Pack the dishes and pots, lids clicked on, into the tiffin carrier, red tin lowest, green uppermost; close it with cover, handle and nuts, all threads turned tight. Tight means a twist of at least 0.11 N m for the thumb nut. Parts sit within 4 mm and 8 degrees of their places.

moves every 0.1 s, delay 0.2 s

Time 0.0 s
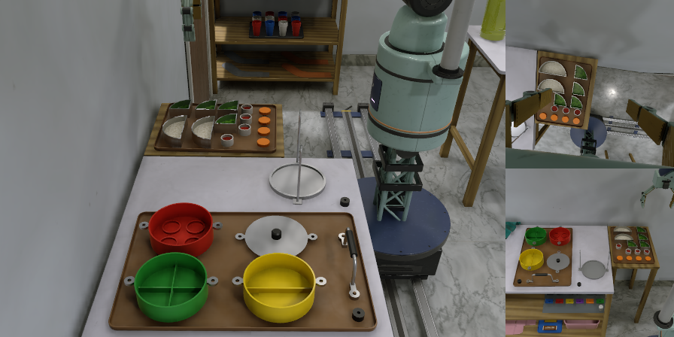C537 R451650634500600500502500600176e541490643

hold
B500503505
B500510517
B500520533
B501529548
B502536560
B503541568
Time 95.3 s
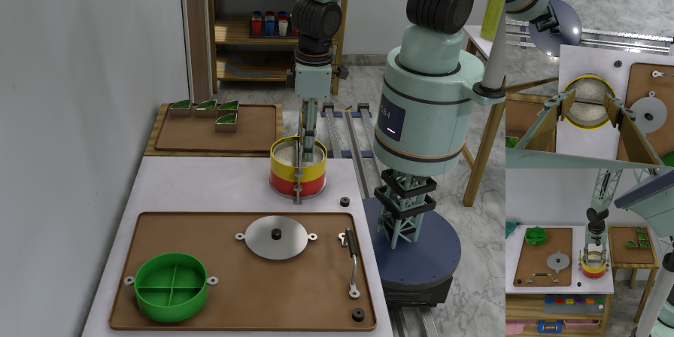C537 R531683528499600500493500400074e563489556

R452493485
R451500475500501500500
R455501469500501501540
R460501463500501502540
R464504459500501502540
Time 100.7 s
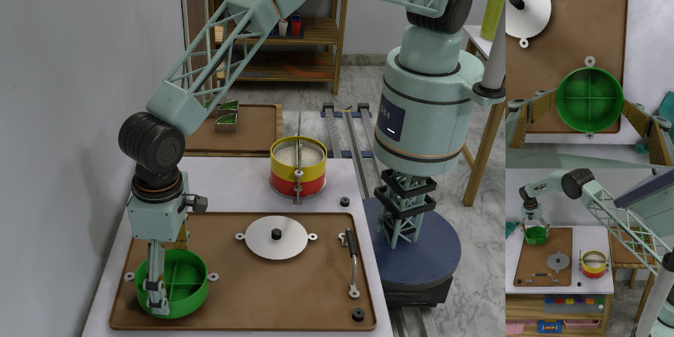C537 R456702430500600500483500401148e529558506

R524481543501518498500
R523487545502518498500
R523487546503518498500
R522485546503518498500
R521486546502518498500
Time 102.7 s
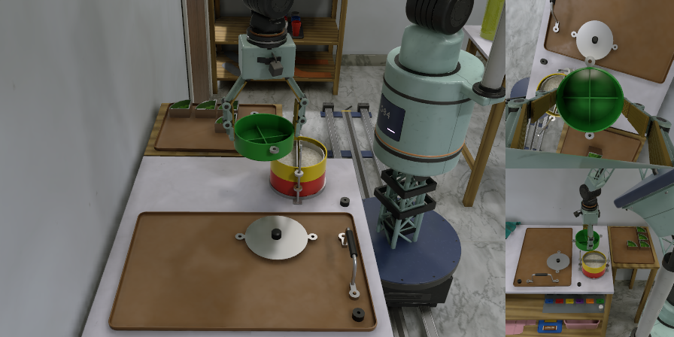C537 R506671520498600498401498490148e560488561

R538500509502514498500
R526507503501510497500
R516510501501506497500
R506509499
R501505499
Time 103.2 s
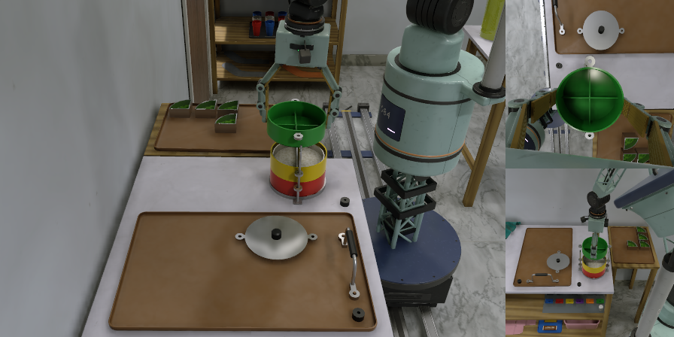C537 R527669529499600500402499518148e571482564

R499502499
hold
hold
hold
hold
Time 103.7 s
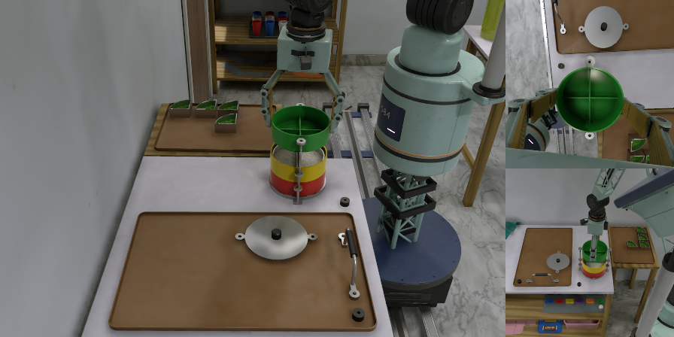C537 R528672528500600500402500519148e570483563

R500500500
R500502501
R501504501499501500500
R500505500
R500504500500500500500
R500504500
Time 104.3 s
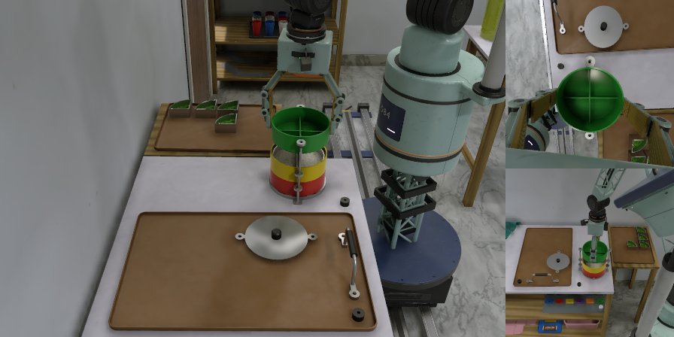C537 R528673528500600499402500520148e569483562

R500503500
R500501500
hold
hold
R500507500
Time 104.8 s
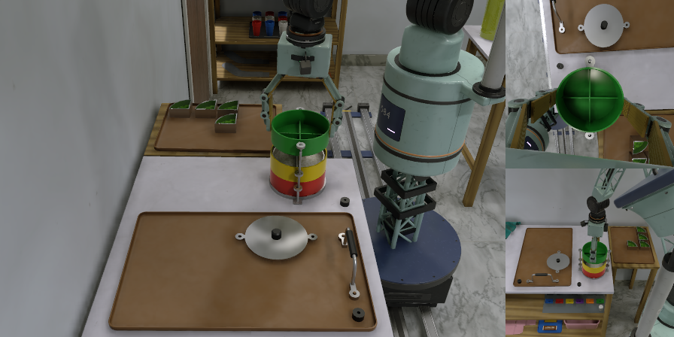C537 R528675528500600500402500520148e568484561

R500514500
R499518500
R500516500
R500514500
R500509500
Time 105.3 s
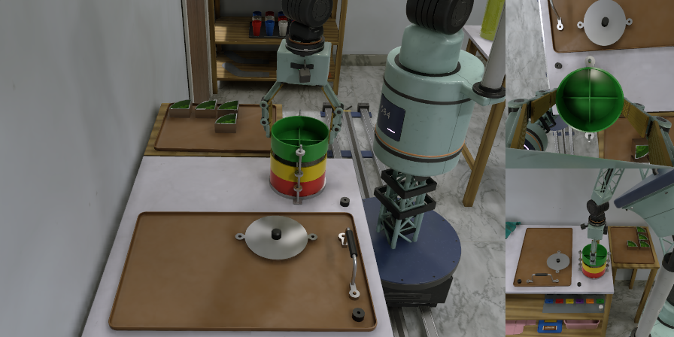C537 R528682528501600500402501520148e563488557

R500504500
hold
hold
R500500500500500500514
hold
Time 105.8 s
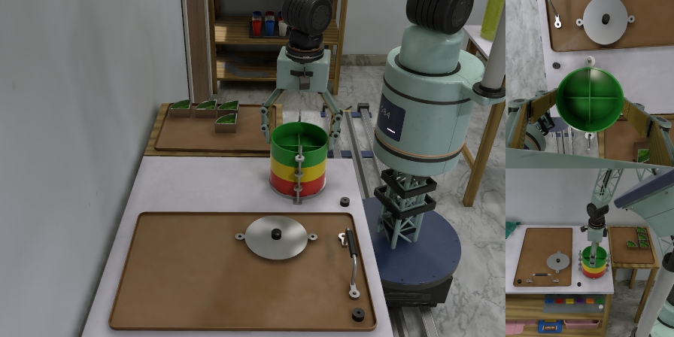C537 R528684528500600500402500520148e561490556

hold
hold
hold
hold
R500487501
R500474503
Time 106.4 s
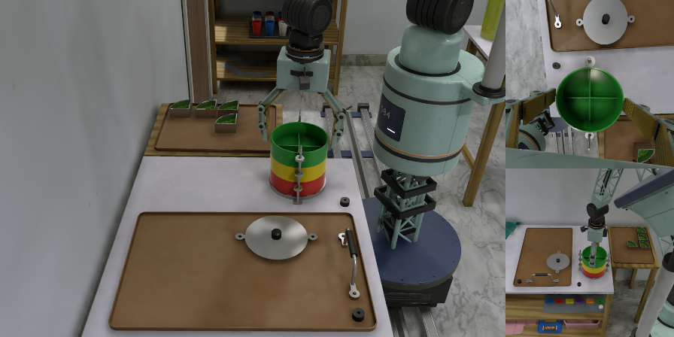C537 R528684528500600500402500520162e561490556

R498464514500503500500
R495463526500506500500
R492467539500508499500
R489474546501509499500
R483480547501510500500
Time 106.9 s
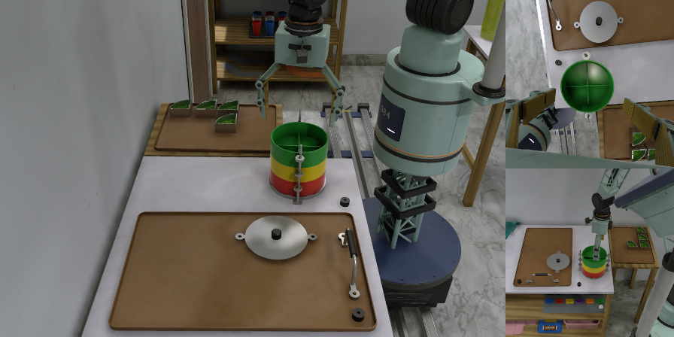C537 R527669536500600499403500525162e570481567

R481481548502511500460
R478489549502511500460
R474501547502511500460
R473514544503510500460
R472524540503510501460
